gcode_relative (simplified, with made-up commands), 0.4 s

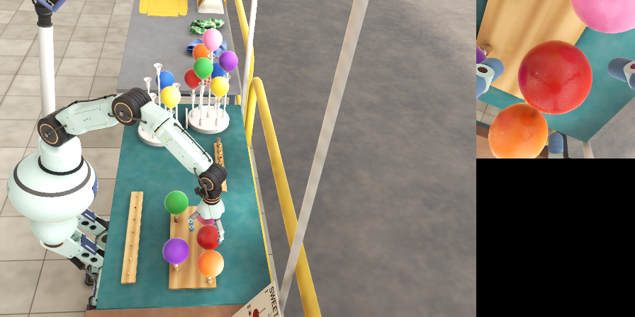R 454 -409 166, 0 0 -100, 98 -18 0, 110, tips 0 -63 147, 55 32 146, -55 32 147. Base. Camera 161 -1459 1435, 25 72 -65, 96 -26 8

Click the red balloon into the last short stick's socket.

G91 G1 X0.0 Y0.1 Z-70.6 A-0.1 B-0.1 C0.0 S97.9
M100 (thumb) 0.0 5.8 0.2
M100 (index) -6.8 -4.2 0.0
M100 (middle) 5.7 -2.7 0.1
